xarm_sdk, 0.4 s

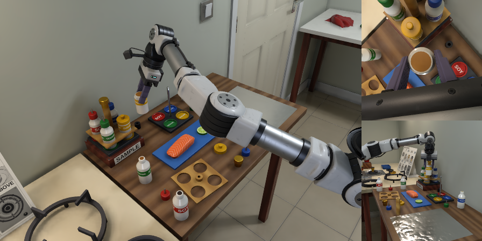R 938 18 201, 25 35 -90, 81 -59 -1, 43. Base. Camera 300 578 735, 50 -61 -62, -80 -60 -5
arm.set_servo_cartesian([938.2, 18.1, 200.8, -179.4, -25.6, 53.7])
arm.set_gripper_position(332)
base.move(0.0, 0.0, 0.0)

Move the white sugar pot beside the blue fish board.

arm.set_servo_cartesian([893.8, 86.3, 225.2, -179.3, -25.3, 51.2])
arm.set_gripper_position(273)
